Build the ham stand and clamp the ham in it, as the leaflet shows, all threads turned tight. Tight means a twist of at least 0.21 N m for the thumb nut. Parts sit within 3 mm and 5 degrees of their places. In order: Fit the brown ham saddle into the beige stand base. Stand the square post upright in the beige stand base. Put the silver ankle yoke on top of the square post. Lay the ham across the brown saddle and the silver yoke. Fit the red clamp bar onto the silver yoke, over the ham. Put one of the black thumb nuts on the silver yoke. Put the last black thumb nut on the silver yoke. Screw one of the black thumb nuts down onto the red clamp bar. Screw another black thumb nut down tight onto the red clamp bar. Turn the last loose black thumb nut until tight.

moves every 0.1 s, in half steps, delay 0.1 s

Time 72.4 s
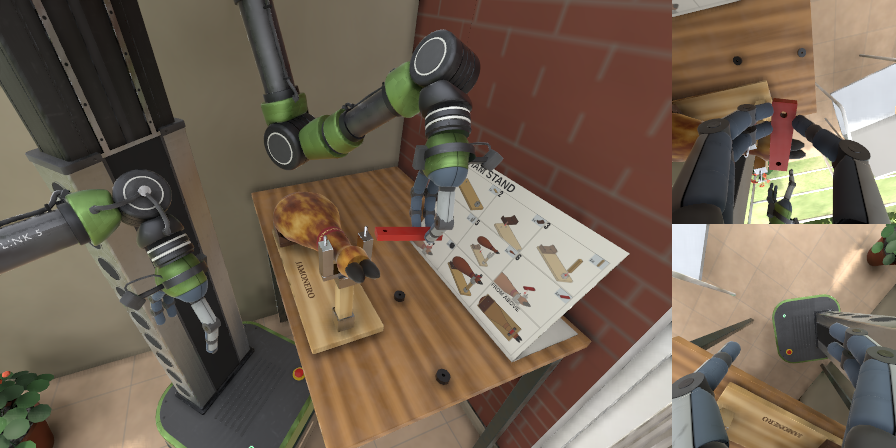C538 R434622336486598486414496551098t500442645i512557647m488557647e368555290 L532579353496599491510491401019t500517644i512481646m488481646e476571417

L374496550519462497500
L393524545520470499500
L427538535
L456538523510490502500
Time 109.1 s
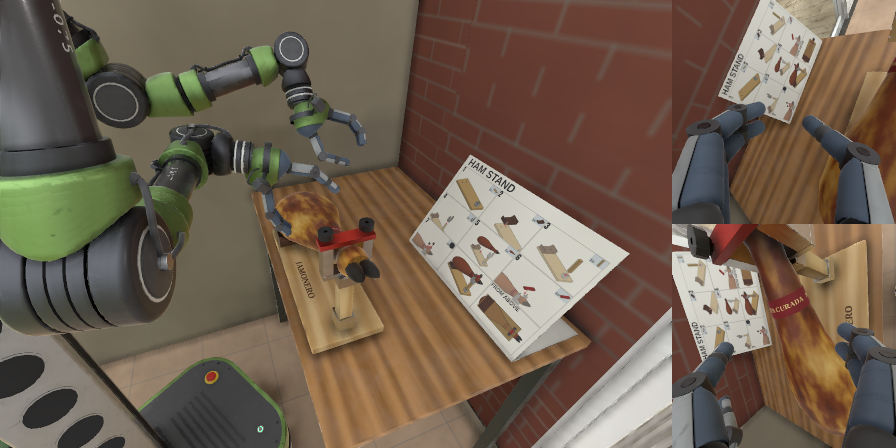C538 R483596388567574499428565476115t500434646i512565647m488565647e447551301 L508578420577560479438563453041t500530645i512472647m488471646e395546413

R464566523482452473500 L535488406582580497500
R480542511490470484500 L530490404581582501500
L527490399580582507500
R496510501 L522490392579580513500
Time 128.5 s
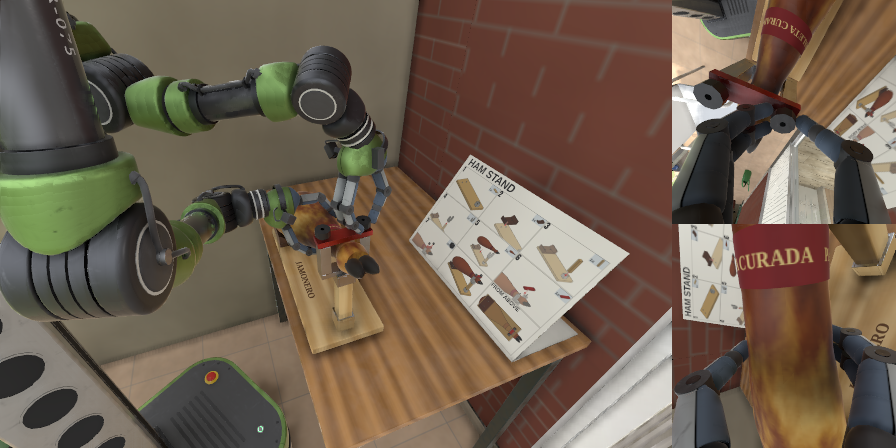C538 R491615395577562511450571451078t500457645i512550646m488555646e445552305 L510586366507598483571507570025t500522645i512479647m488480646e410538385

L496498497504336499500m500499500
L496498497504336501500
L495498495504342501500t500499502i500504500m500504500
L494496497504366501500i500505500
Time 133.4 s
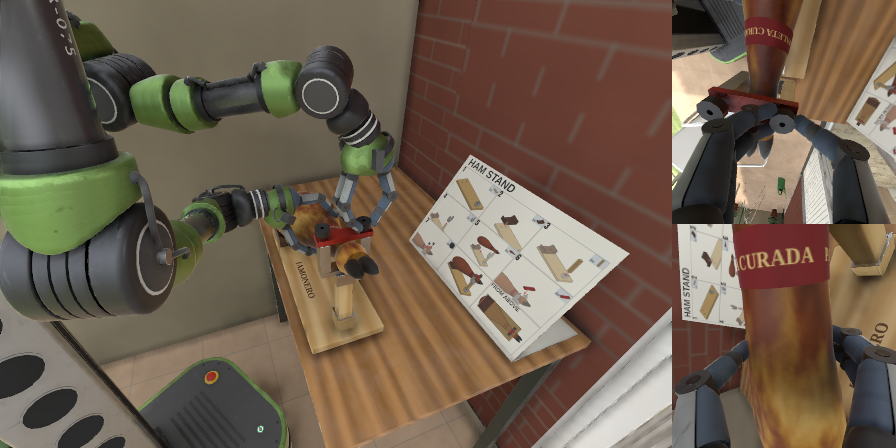C538 R491615395577563511449571451078t500457645i512550647m488555646e445552305 L511586366499598482595507529017t500518644i512484646m488484646e410538387

L498498500498486498500t500501500i500499500m500499500
L494498499500426500500t500502500i500498500m500498500
L490498498500382500500t500503500i500497500m500497500
L490500496502356500500t500503500i500496500m500496500
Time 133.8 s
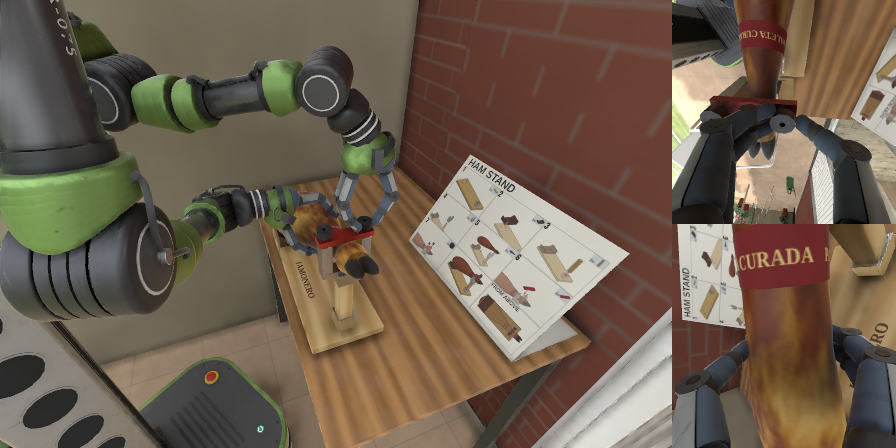C538 R491615395577563511449571451078t500457645i512550647m488555646e445552305 L511586366501598482593506536022t500521645i512482646m488481646e410538388

L492500497502342498500t500503500m500497500
L496500497502338498500
L496498497504336499500
L496498497504336501500
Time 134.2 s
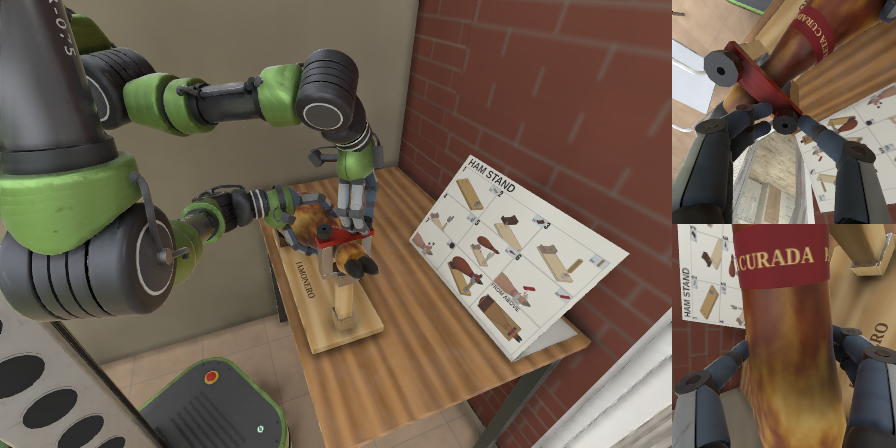C538 R491615395577563511449571451078t500457645i512550647m488555646e445552305 L511586366514598487535507593028t500524645i512479646m488478646e413535382

L495496495504342501500t500497501i500504500m500504500
L494496497504364501500i500505500
L494496499504398501500t500496500i500504500m500504500
L494498501504456501500t500499500i500501500m500501500
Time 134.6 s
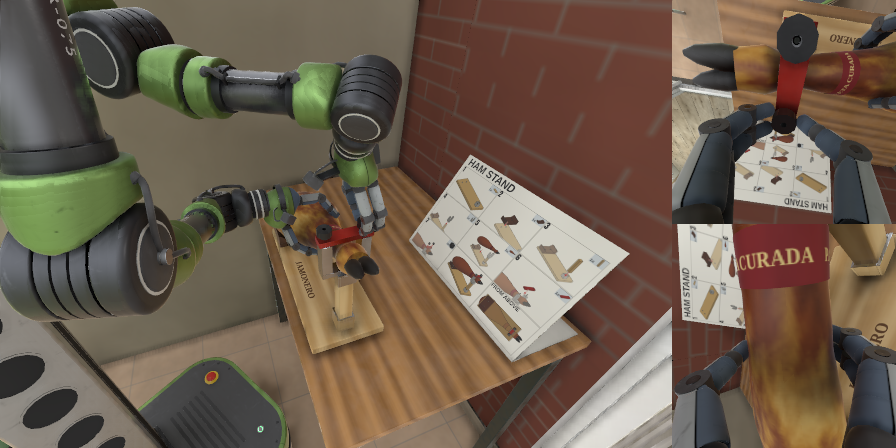C538 R491615395577563511449571451078t500457645i512550647m488555646e445552305 L511586366518598502455506589023t500522646i512482647m488481646e425522376

L496498501502514500500t500490497i500507498m500507498
L496500501500574500500t500482492i500513495m500514495
L498500502498618500500t500478490i500517493m500517493
L497498504500646500500t500482492i500515494m500515494
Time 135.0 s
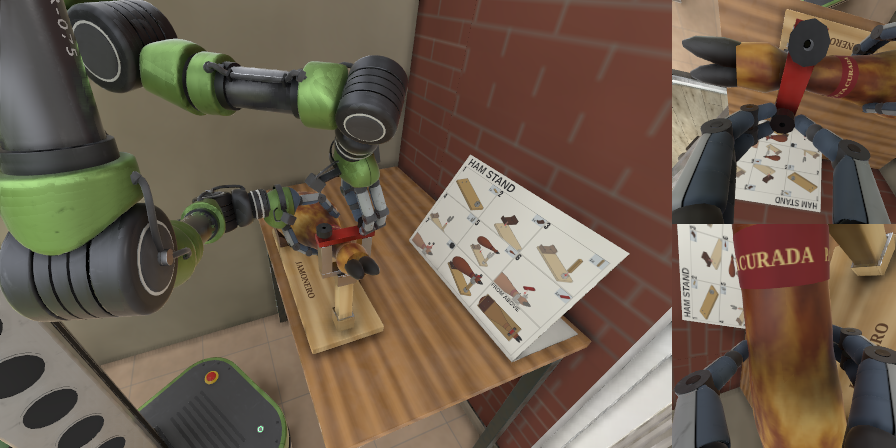C538 R491615395577563511449571451078t500457645i512550647m488555646e445552305 L511586366518598501462506592018t500518644i512483646m488483646e427520375

L497498506500658498500t500483493m500516494
L497498506503662496500
L499498504503662496500t500489496i500511496m500511496
L500498502503662496500t500488496m500512496
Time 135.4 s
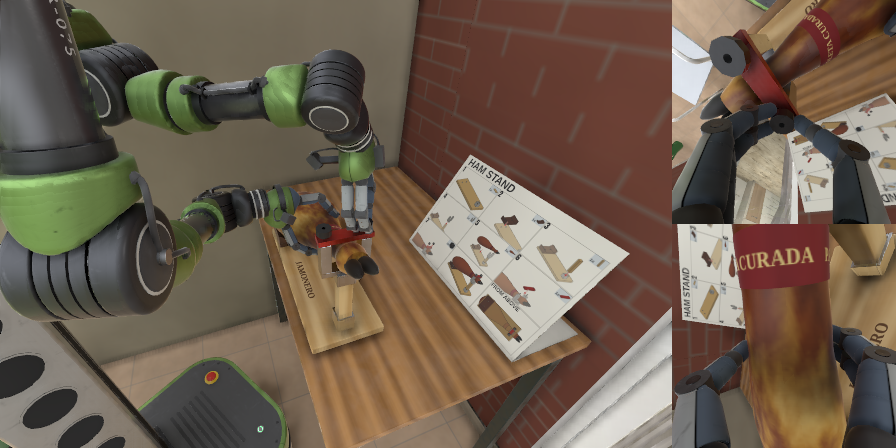C538 R491615395577563511449571451078t500457645i512550647m488555646e445552305 L511586366512598486544507589018t500518644i512484646m488483646e415533381

L502498502501658496500t500490497i500510497m500511497
L502498502501636496500t500487496i500511496m500512496
L502498500499602496500t500490497i500509497m500510497
L500498500499544496500t500496499i500503499m500503499
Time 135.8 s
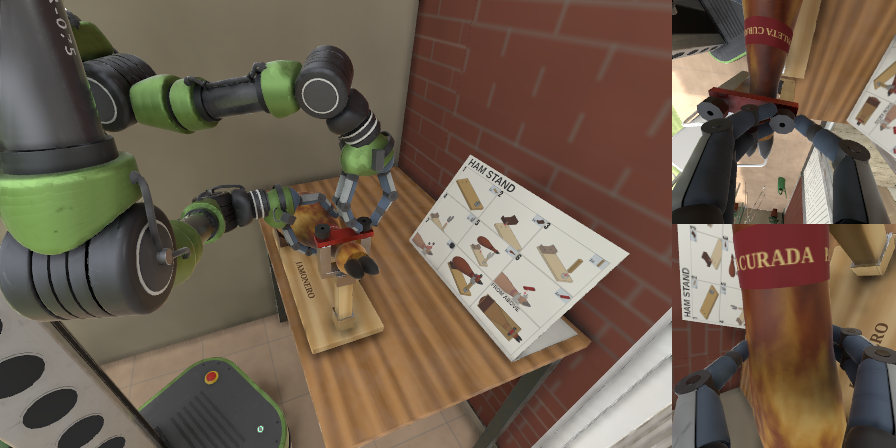C538 R491615395577563511449571451078t500457645i512550647m488555646e445552305 L511586366499598482595507529018t500519645i512484646m488483646e410538387

L498498500500486498500t500501500i500499500m500499500
L492498499500426500500t500502500i500498500m500498500
L490500498500382500500t500503500i500497500m500497500
L490500498502354500500i500496500m500497500
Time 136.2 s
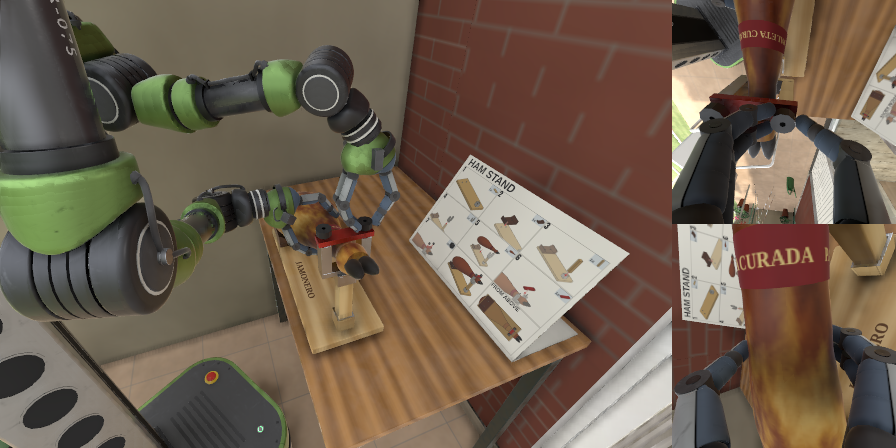C538 R491615395577563511449571451078t500457645i512550647m488555646e445552305 L511586366500598482593506536023t500521645i512482646m488481647e410538388

L494500499502342498500t500502500
L496498497504338499500
L496498497504336499500i500498500m500498500
L496498497504336499500i500498500
